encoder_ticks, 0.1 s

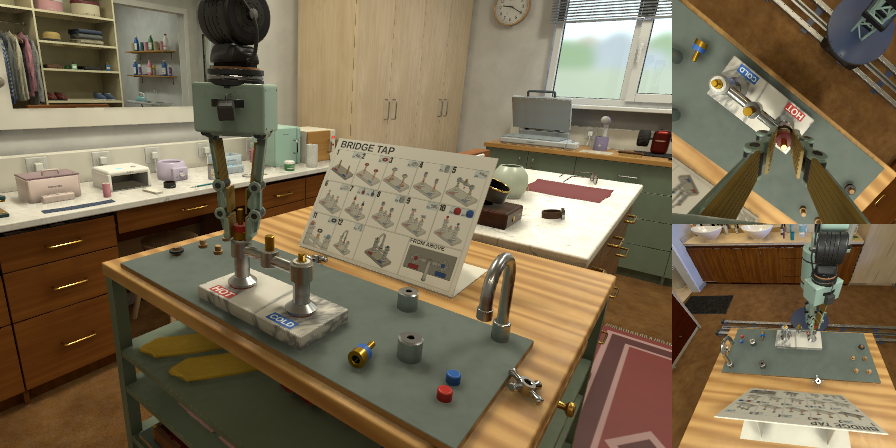R joints 6 42 102 0 35 143, 806 -86 1014, 0 0 -100, -51 86 0, 25. Torso joints 233. Camera 323 -681 1257, 75 59 -30, 63 -78 4
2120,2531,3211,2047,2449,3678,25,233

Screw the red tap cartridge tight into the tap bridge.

2120,2531,3211,2047,2450,3911,37,233
